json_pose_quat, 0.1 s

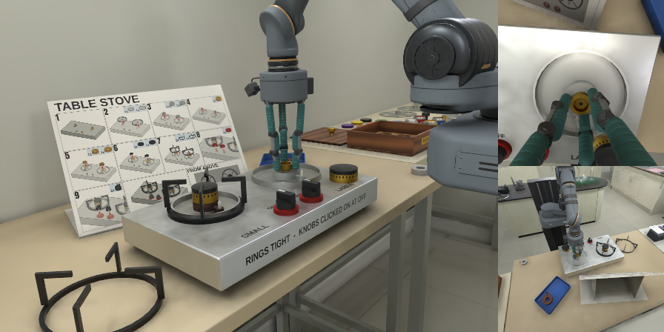R 483 108 106, 0 0 -100, 72 -69 0, 31. Camera -94 811 356, 68 -69 -27, -72 -69 -5
{"arm": {"position": [0.483, 0.108, 0.106], "rotation": [0.001, 0.919, 0.393, 0.000], "gripper": 0.031}}

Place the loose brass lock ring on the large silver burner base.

{"arm": {"rotation": [-0.003, 0.969, 0.249, 0.001], "gripper": 0.046}}
